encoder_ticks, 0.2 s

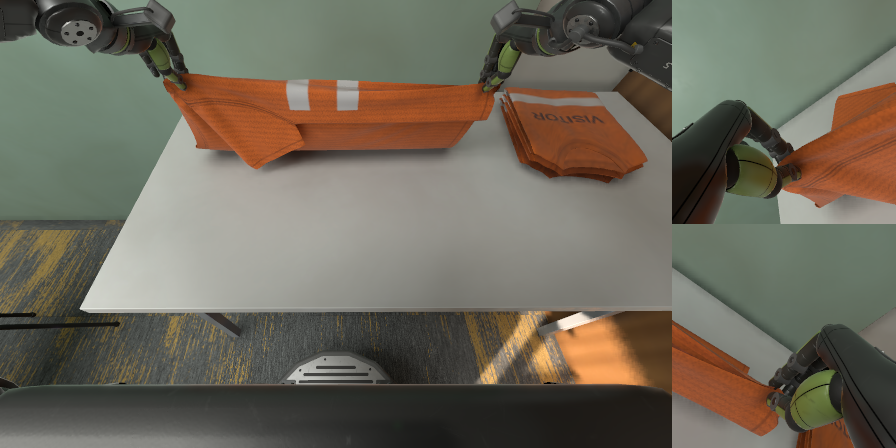R joints 103 57 -92 93 -116 58 -135, 621 -299 1042, 24 0 -97, 97 0 24, 0, tips 17 33 124, 21 50 125, 3 46 125, -12 47 121, -28 85 110. L joints -41 137 32 93 82 -30 55, 623 304 1045, 25 -1 -97, -97 0 -25, 0, tips 17 -37 125, 22 -52 126, 9 -52 126, -13 -48 122, -28 -49 110. Torso joints 362. Base. Head 0 56. Camera 94 0 1318, 56 0 -83, 0 -100 0
3221,2692,1000,3109,733,2710,506,0,17,33,124,21,50,125,3,46,125,-12,47,121,-28,85,110,1579,3601,2415,3101,2979,1703,2673,0,17,-37,125,22,-52,126,9,-52,126,-13,-48,122,-28,-49,110,362,0,0,2048,2047,2684

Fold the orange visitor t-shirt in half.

3223,2682,1003,3089,731,2702,500,0,20,70,105,18,25,113,5,35,119,-12,48,121,-28,85,110,1554,3590,2458,3080,2969,1685,2657,0,22,-81,100,18,-26,113,5,-38,119,-12,-47,122,-28,-49,110,361,0,0,2048,2047,2684
